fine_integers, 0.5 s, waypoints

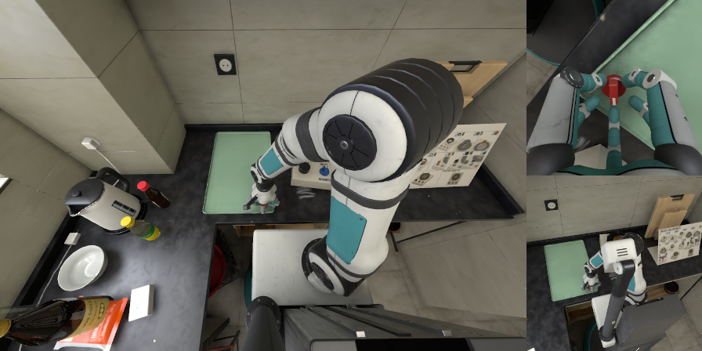R 325 180 32, -1 0 -100, 99 -10 -1, 46, tips 0 -31 146, 29 -9 147, 18 25 147, -18 25 147, -29 -10 147. Base. Camera 10 187 759, 53 -1 -85, -1 -100 0
32499,18016,3151,-23317,-21034,99,4562,0,-3089,14641,2929,-938,14654,1845,2459,14687,-1828,2479,14651,-2942,-965,14659,0,0,0

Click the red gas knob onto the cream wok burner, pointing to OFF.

32497,18021,3148,-23319,-21039,85,3051,0,-2311,14643,2166,-695,14662,1267,1734,14698,-1384,1887,14661,-2178,-708,14668,-4,0,1
